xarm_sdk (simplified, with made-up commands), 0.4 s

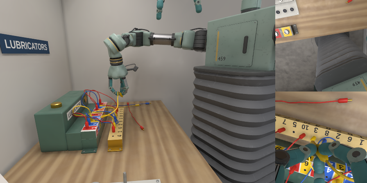R 487 -299 194, -11 -15 -98, 60 78 -19, 11, tips 0 -17 147, 12 -2 143, -11 3 144. L 382 -22 519, 0 0 -100, 0 -100 0, 142, tips 0 82 147, 71 -41 147, -71 -41 147. Base. Camera 713 440 384, -39 -89 -23, -91 40 -3
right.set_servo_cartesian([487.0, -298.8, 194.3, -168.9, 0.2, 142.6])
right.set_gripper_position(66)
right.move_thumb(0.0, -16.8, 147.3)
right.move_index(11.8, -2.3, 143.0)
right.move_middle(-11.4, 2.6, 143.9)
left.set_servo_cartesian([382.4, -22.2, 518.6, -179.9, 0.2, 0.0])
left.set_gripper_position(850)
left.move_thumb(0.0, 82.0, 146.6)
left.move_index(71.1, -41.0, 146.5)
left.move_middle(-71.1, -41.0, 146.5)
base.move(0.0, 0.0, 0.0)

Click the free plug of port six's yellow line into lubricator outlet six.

right.set_servo_cartesian([519.3, -323.2, 244.8, -177.5, 0.6, 117.1])
right.set_gripper_position(0)
right.move_thumb(0.0, -15.5, 146.7)
right.move_index(-6.7, -2.5, 133.5)
right.move_middle(6.1, -3.2, 133.5)
left.set_servo_cartesian([382.5, -22.1, 518.5, -180.0, 0.2, 0.0])
